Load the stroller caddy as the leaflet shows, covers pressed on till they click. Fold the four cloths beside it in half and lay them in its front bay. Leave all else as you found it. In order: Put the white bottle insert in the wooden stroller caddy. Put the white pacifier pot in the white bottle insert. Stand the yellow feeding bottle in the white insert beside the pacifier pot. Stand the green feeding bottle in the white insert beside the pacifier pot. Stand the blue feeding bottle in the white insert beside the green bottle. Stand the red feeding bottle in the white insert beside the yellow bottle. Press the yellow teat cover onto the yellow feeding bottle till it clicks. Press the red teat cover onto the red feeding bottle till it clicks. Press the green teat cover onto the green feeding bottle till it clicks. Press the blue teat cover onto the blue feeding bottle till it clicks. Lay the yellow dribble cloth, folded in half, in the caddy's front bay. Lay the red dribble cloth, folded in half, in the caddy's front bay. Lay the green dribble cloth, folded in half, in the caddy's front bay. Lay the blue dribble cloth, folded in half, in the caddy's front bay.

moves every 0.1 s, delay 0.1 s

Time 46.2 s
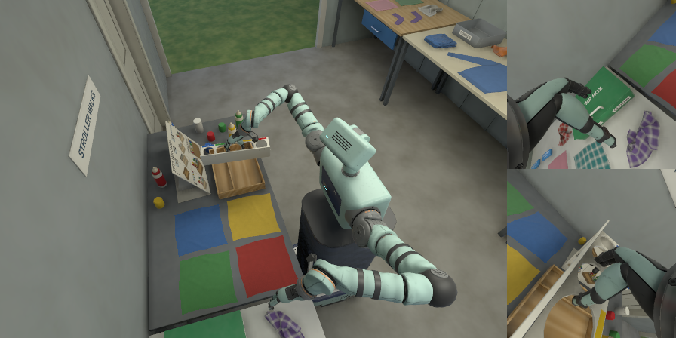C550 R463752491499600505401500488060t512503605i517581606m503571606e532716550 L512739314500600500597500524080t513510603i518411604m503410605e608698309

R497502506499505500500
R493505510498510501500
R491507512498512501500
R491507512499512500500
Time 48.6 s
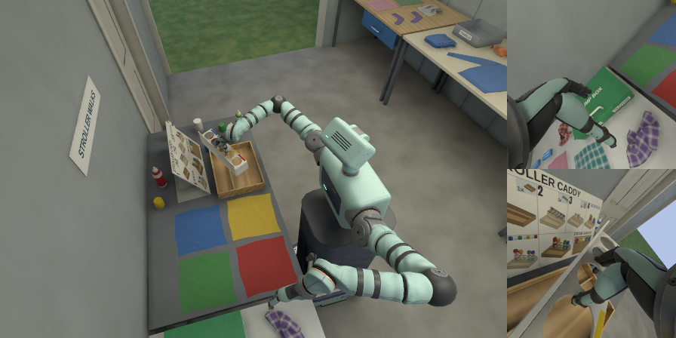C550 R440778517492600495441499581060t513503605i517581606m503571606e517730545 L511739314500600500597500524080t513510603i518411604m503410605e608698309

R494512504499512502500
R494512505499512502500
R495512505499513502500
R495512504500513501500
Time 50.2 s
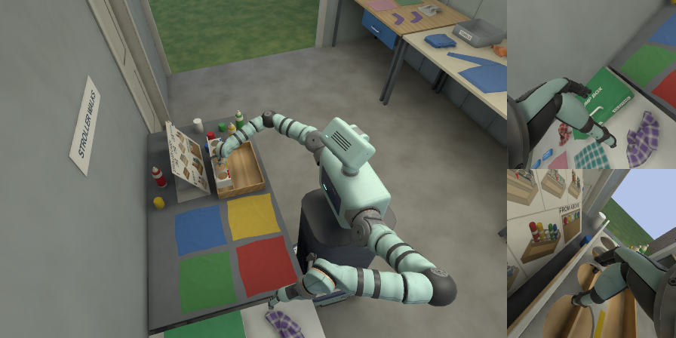C550 R431804522486599496475500597060t513503605i517581606m503571606e507745537 L511739314500600500597500524080t513510603i518411604m503410605e608698309

Rt502544491
hold
R501497500
R502496500
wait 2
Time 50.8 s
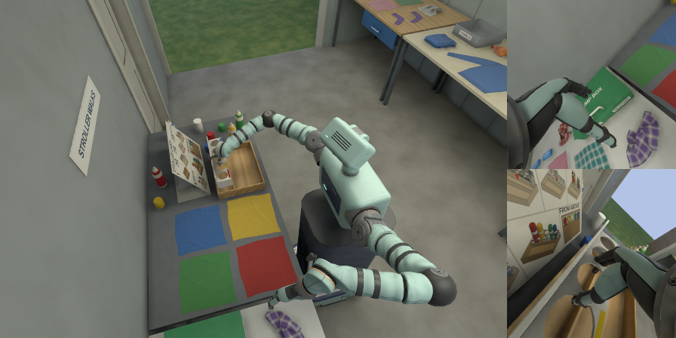C550 R431803522486599496475500597060t512503605i517581606m503571606e507744537 L512739314500600500597500524080t513510603i518411604m503410605e608698309

hold
R501500500
R501502500
R501503500
R502503500501500501500
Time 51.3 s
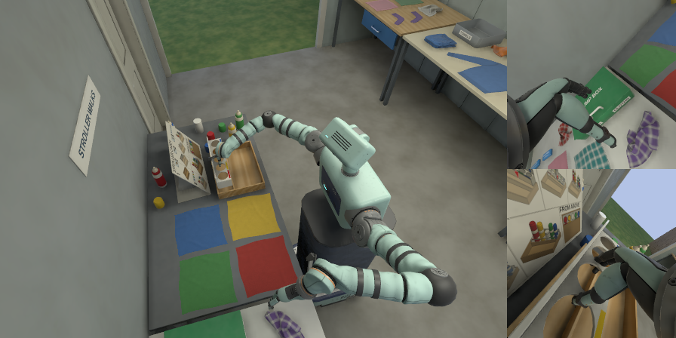C550 R431805522486599496475500597060t512503605i517581606m503571606e507745537 L511739314500600500597500524080t513510603i518411604m503410605e608698309

R502503499
R501503499500501501500
R501503500
R501503500500500501500
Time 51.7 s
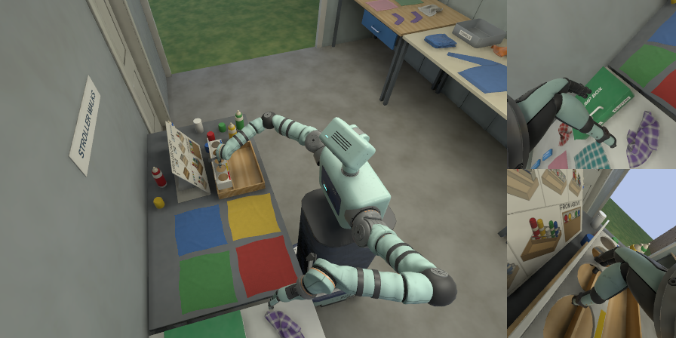C550 R431807522485599497476499597060t512503605i517581606m503571606e507746536 L511739314500600500597500524080t513510603i518411604m503410605e608698309

R501503500
R502504500500500501500
R502504500500500501500
R501503499
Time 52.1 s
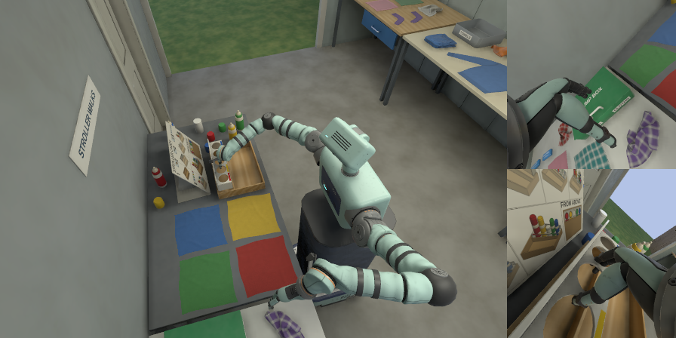C550 R431810522484599497476499597060t512503605i517581606m503571606e507748536 L511739314500600500597500524080t513510603i518411604m503410605e608698309

R501503499
R501503500
R501503501
R501503500
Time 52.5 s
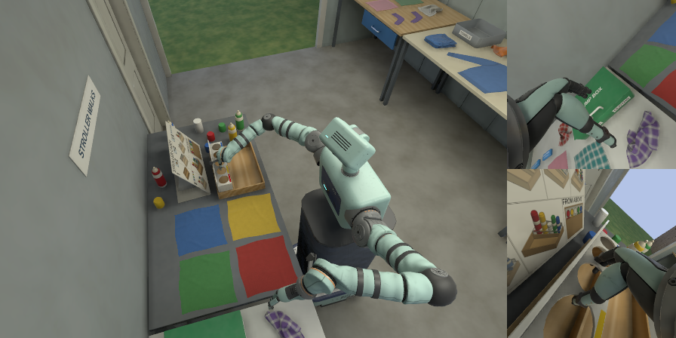C550 R431812522484599497476499597060t512503605i517581606m503571606e507749536 L511739314500600500597500524080t513510603i518411604m503410605e608698309

R501503500
R501503500
R502503500
R502504500
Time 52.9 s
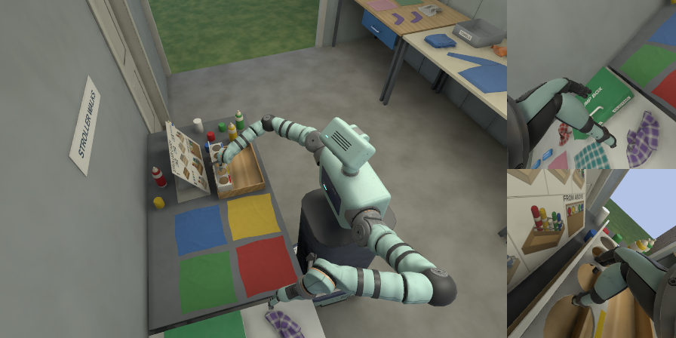C550 R431814521484599497476499597060t512503605i517581606m503571606e506750535 L511739314500600500597500524080t513510603i518411604m503410605e608698309

R501504500
R501503500
R501503500
R501503500
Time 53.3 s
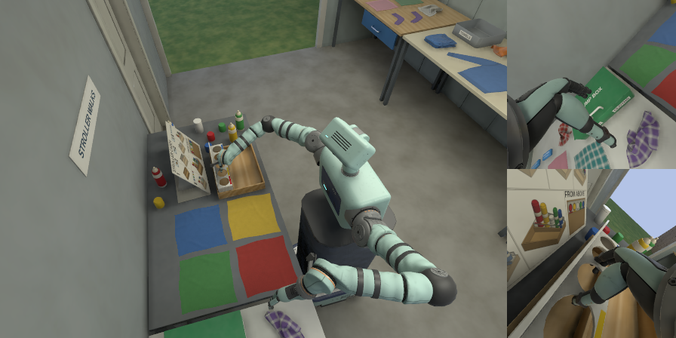C550 R431817521484599497476499597060t512503605i517581606m503571606e506752535 L511739314500600500597500524080t513510603i518411604m503410605e608698309

R501503500
R501503500
R501503500
R501503500
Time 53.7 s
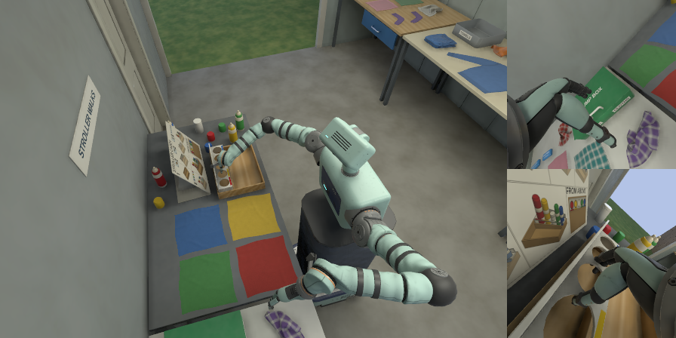C550 R431820522484599497476499597060t512503605i517581606m503571606e506753534 L511739314500600500597500524080t513510603i518411604m503410605e608698309

R501503500
R502503500
R502503500
R501504500
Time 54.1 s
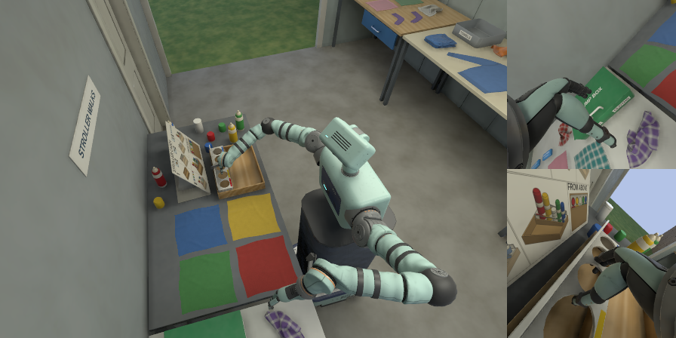C550 R431822521484599497476499597060t512503605i517581606m503571606e506754534 L511739314500600500597500524080t513510603i518411604m503410605e608698309

R501504500
R501503500
R501502500
R501498500
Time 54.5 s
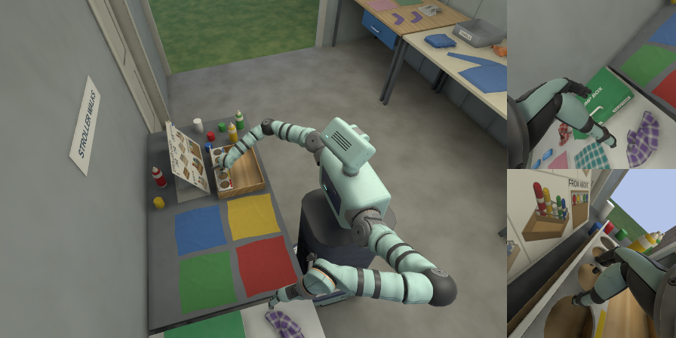C550 R431824521483599497476499597060t512504605i517581606m503571606e506755533 L512739314500600500597500524080t513510603i518411604m503410605e608698309

hold
hold
hold
hold
hold
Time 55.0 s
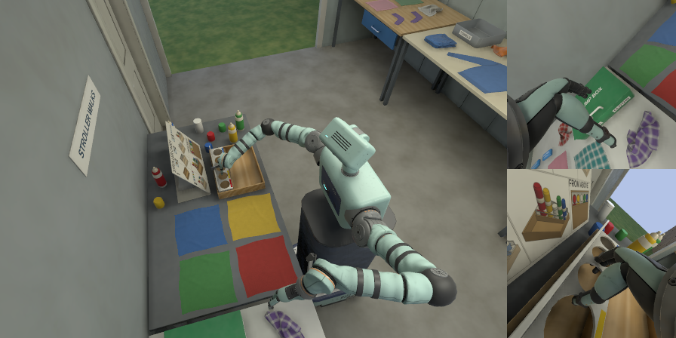C550 R431824521484599497476499597060t512504605i517581606m504571606e506755533 L512739314500600500597500524080t513510603i518411604m503410605e608698309

Rt503542492i499476500m501486498
R501499500t501521499i499489501m500493499
Rt500499500i500501500m500499500
Rm500501500
Rt500499500i500501500m500501500
Rt500500501i500501500m500502500
Rt500499500i500502500m500503500
Rt500492499i500504499m500514499
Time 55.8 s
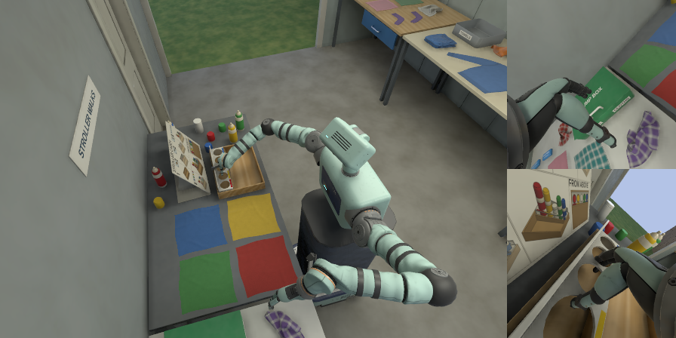C550 R431824521484599497476499597069t512499605i517586605m503575606e506755533 L512739314500600500597500524080t513510603i518411604m503410605e608698309

Rt501489498i500504499m500517499
Rt501490498m500513500
Rt500496499m500505500
hold
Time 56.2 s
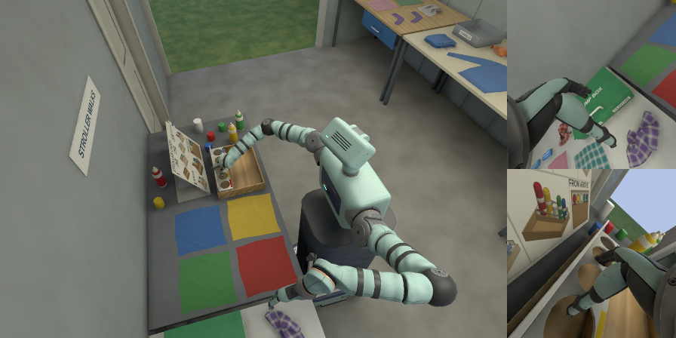C550 R431824521484599497476499597081t513488603i518590604m503590606e506755533 L512739314500600500597500524080t513510603i518411604m503410605e608698309

Rt500501500i500499500
hold
hold
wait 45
R502488501
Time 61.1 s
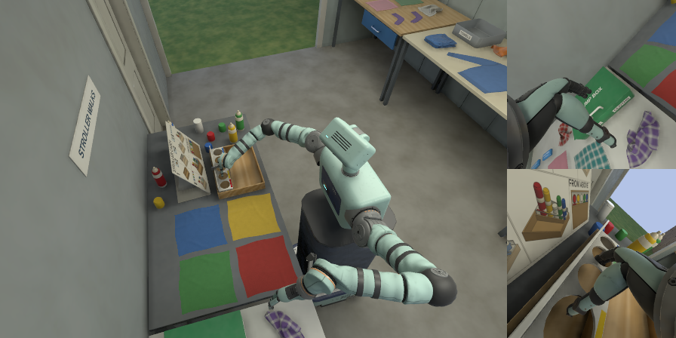C550 R431824521484599497476499597081t513489603i518589604m503590606e506755533 L512739314500600500597500524080t513510603i518411604m503410605e608698309

R503479501
R503476501
R503475501
R505472500
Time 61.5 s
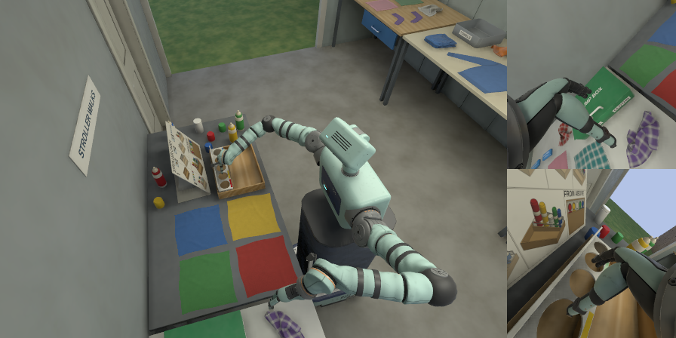C550 R432814522483599497476498597081t513489603i518589604m503590606e507750536 L512739314500600500597500524080t513510603i518411604m503410605e608698309

R507468499
R508465499
R508467499500499500500
R507475496501493499500
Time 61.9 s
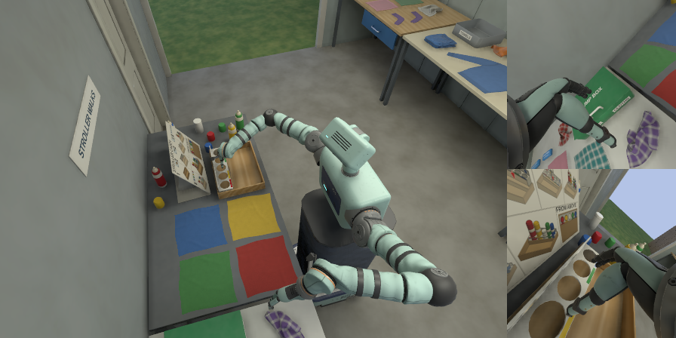C550 R435800521483598497475498597081t513489603i518589604m503590606e510743540 L512739314500600500597500524080t513510603i518411604m503410605e608698309

R507483493501487498500
R507486493501484498500
R507487493502484498500
R507488493502484499500
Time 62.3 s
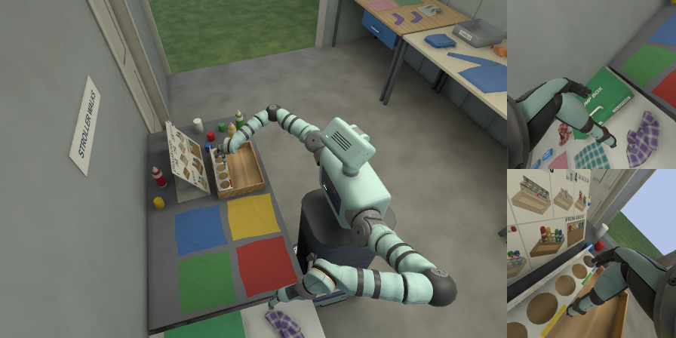C550 R438794518486599497454497589081t513489603i518589604m503590606e514738543 L512739314500600500597500524080t513510603i518411604m503410605e608698309

R507487492501484499500
R507487492501484498500
R507487493501484498500
R507487493501484499500
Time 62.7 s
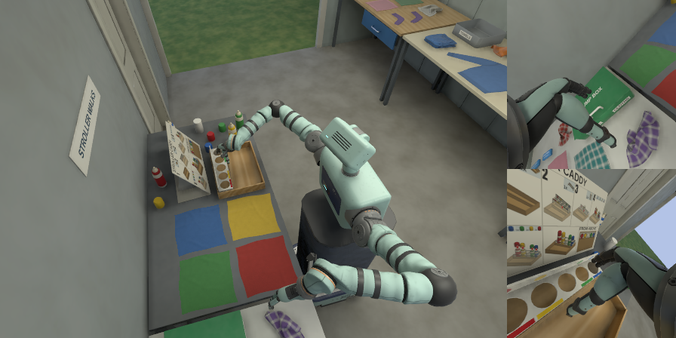C550 R440788514490599496433496574081t513489603i518589604m503590606e518734546 L512739314500600500597500524080t513510603i518411604m503410605e608698309

R507487492501484499500
R507487492502483499500
R507487493502484498500
R507487492501484498500
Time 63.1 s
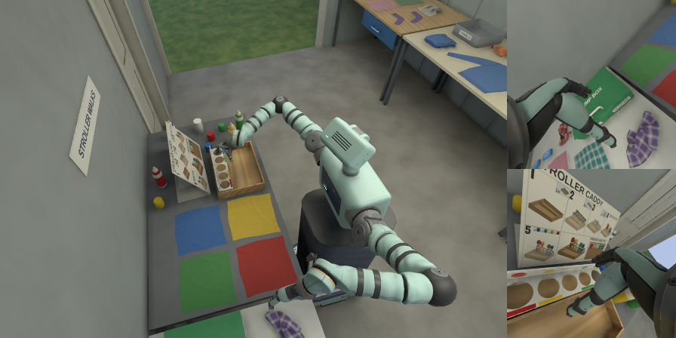C550 R443784511492600496418496557081t513489603i518589604m503590606e521731548 L512739314500600500597500524080t513510603i518411604m503410605e608698309

R507487492501484499500
R507487493501484499500
R508487492501484498500
R508487492501484498500
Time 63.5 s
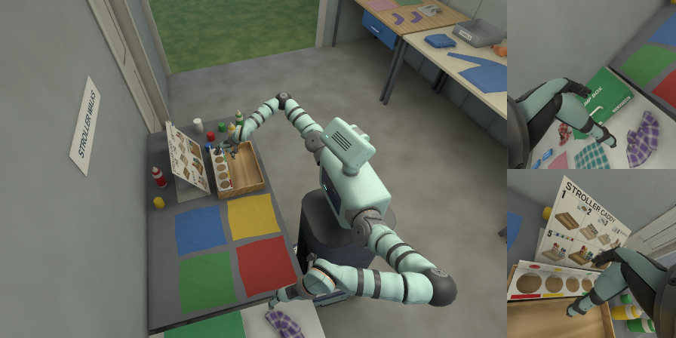C550 R446778507496600497405497532081t513489603i518589604m503590606e526726550 L512739314500600500597500524080t513510603i518411604m503410605e608698309

R507487493501484499500
R507487493501484499500
R507487492502484498500
R507487492502484498500
